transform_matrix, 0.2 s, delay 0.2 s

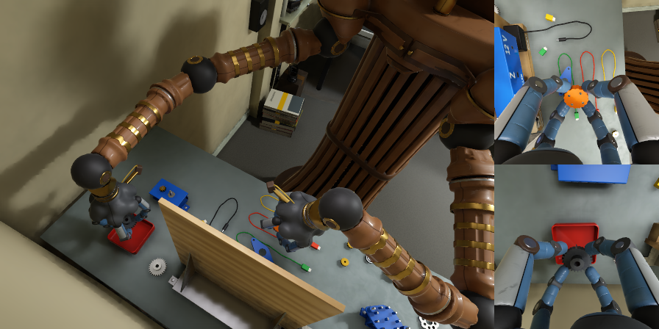R 893 -227 105, -1 1 -100, 37 93 0, 52, tips 0 -35 178, 33 0 178, 0 36 178, -34 0 178. L 565 89 210, 1 -35 -94, -50 -82 29, 35, tips 0 26 178, 27 -1 179, 0 -28 179, -27 -2 179. Base. Camera 883 231 965, -41 -39 -83, -77 63 9
right matrix: -0.929 0.369 -0.015 0.893 0.369 0.929 0.008 -0.227 0.016 0.002 -1.000 0.105; gripper: 0.052; thumb: 0.000 -0.035 0.178; index: 0.033 0.000 0.178; middle: 0.000 0.036 0.178; ring: -0.034 0.000 0.178
left matrix: 0.868 -0.497 0.013 0.565 -0.462 -0.816 -0.347 0.089 0.183 0.295 -0.938 0.210; gripper: 0.035; thumb: 0.000 0.026 0.178; index: 0.027 -0.001 0.179; middle: 0.000 -0.028 0.179; ring: -0.027 -0.002 0.179
base: 0.000 0.000 0.000

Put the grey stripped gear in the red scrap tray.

right matrix: -0.929 0.370 0.002 0.901 0.370 0.929 0.001 -0.226 -0.001 0.001 -1.000 0.087; gripper: 0.037; thumb: 0.000 -0.031 0.177; index: 0.026 0.000 0.176; middle: 0.000 0.030 0.175; ring: -0.027 0.000 0.176
left gripper: 0.020; thumb: 0.000 0.010 0.169; index: -0.001 -0.001 0.164; middle: -0.001 -0.005 0.167; ring: 0.002 -0.002 0.162
base: 0.000 0.000 0.001
